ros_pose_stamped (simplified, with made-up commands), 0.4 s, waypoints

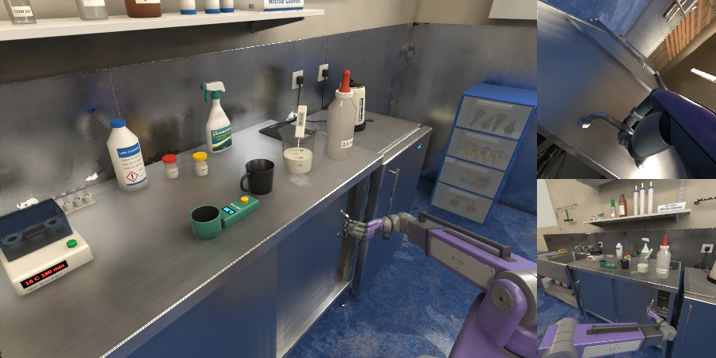R 619 -198 630, 96 27 0, -27 96 -1, 0, tips 16 46 120, 21 58 122, 3 54 124, -13 58 120, -27 58 108. Camera 165 742 1440, 59 -63 -50, -73 -68 -1
pose: {position: {x: 0.6193, y: -0.1978, z: 0.6297}, orientation: {x: -0.100, y: 0.701, z: 0.096, w: 0.700}}
gripper: {position: 0.0000}
thumb: {thumb_x: 0.0157, thumb_y: 0.0456, thumb_z: 0.1201}
index: {index_x: 0.0211, index_y: 0.0583, index_z: 0.1219}
middle: {middle_x: 0.0032, middle_y: 0.0537, middle_z: 0.1236}
ring: {ring_x: -0.0132, ring_y: 0.0575, ring_z: 0.1198}
little: {little_x: -0.0275, little_y: 0.0580, little_z: 0.1075}

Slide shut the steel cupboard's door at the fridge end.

pose: {position: {x: 0.6186, y: -0.2587, z: 0.6297}, orientation: {x: -0.072, y: 0.702, z: 0.070, w: 0.705}}
gripper: {position: 0.0011}
thumb: {thumb_x: 0.0183, thumb_y: 0.0638, thumb_z: 0.1099}
index: {index_x: 0.0201, index_y: 0.0504, index_z: 0.1197}
middle: {middle_x: 0.0045, middle_y: 0.0437, middle_z: 0.1187}
ring: {ring_x: -0.0117, ring_y: 0.0525, ring_z: 0.1180}
little: {little_x: -0.0272, little_y: 0.0578, little_z: 0.1075}
